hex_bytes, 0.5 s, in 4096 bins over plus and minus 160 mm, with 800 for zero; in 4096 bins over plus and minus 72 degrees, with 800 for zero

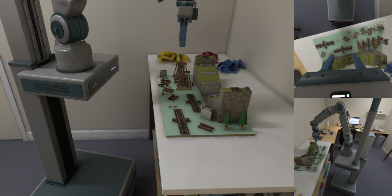R 130 173 773, -1 100 1, 12 -1 99, 58. Base. Camera 440, 0 47 88, 100 0 0

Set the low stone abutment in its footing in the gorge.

A40E3DB1080D801ADE791800800800
